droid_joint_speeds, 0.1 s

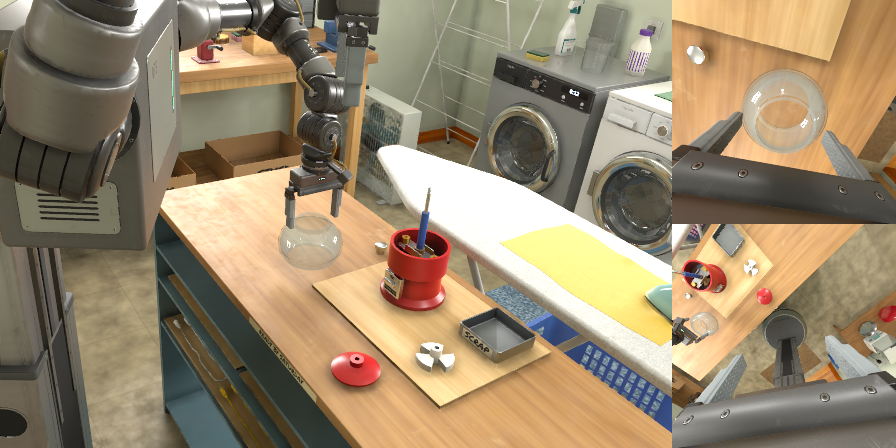R joints 161 9 -124 114 -40 56 -161, 379 -77 579, 0 0 -100, 0 -100 0, 110. L joints 87 60 -124 114 -56 -15 80, 387 412 110, 0 0 -100, -86 -50 0, 110. Torso joints 869. Base. Camera 283 -896 828, 11 87 -49, 99 -7 8

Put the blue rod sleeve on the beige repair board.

[-0.01, 0.00, -0.01, -0.01, 0.00, 0.00, -0.01, 0.00, 0.30, -0.13, 0.17, 0.08, -0.36, 0.26, 0.28, 0.17, 0.000, 0.000, 0.000, 0.00]
